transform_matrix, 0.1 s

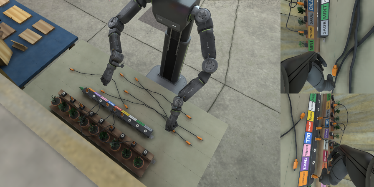R 673 -154 148, 39 -51 -77, 80 60 0, 15, tips 15 20 91, 14 59 92, 6 37 62, -8 34 55, -18 32 50. L 641 413 26, 21 61 -77, -94 35 2, 15, tips 15 -20 90, 14 -59 92, 6 -37 62, -8 -34 55, -18 -32 50. Base. Camera 1146 504 1314, -41 -29 -87, -59 81 0
right matrix: -0.457 0.800 0.388 0.673 0.615 0.600 -0.512 -0.154 -0.642 0.004 -0.766 0.148; gripper: 0.015; thumb: 0.015 0.020 0.091; index: 0.014 0.059 0.092; middle: 0.006 0.037 0.062; ring: -0.008 0.034 0.055; little: -0.018 0.032 0.050
left matrix: -0.276 -0.938 0.209 0.641 -0.714 0.346 0.609 0.413 -0.643 0.019 -0.765 0.026; gripper: 0.015; thumb: 0.015 -0.020 0.090; index: 0.014 -0.059 0.092; middle: 0.006 -0.037 0.062; ring: -0.008 -0.034 0.055; little: -0.018 -0.032 0.050
base: 0.000 0.000 0.000

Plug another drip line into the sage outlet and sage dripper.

right gripper: 0.016; thumb: 0.015 0.019 0.091; index: 0.015 0.058 0.092
left matrix: -0.333 -0.926 0.179 0.641 -0.693 0.369 0.620 0.417 -0.640 0.082 -0.764 0.012; thumb: 0.015 -0.020 0.091; index: 0.014 -0.059 0.091
